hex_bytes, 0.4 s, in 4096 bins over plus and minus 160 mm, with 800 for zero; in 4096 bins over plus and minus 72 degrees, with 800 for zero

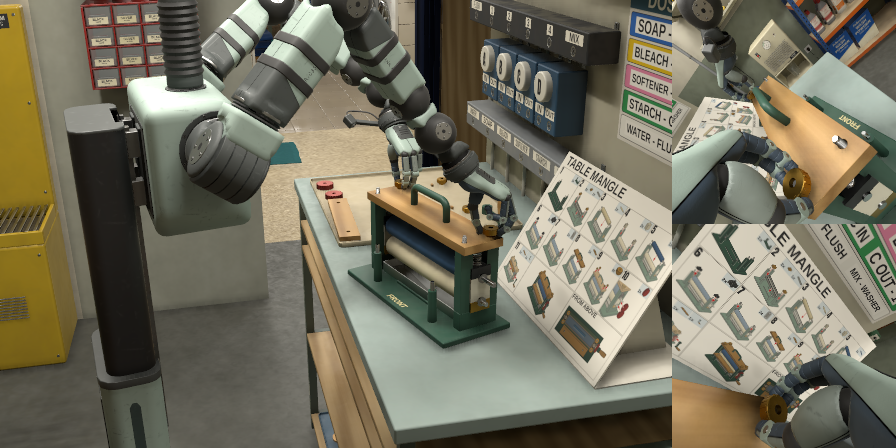R 255 546 1306, 0 100 -3, 99 -1 -14, 21, tips 13 22 105, 20 55 105, 6 56 105, -8 34 55. L 121 547 1574, 1 100 -5, -46 5 89, 22, tips 13 -21 105, 20 -57 105, 5 -53 106, -8 -33 55. Base. Camera 1605, -1 38 93, 100 3 0

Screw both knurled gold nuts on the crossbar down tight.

8008008008017FF80EF538068957D07F77AD7EC7FF7B07E78007FD7D58008008007FF802815F4080775C7D37F58567E97F383E7DC8008067E3800800800
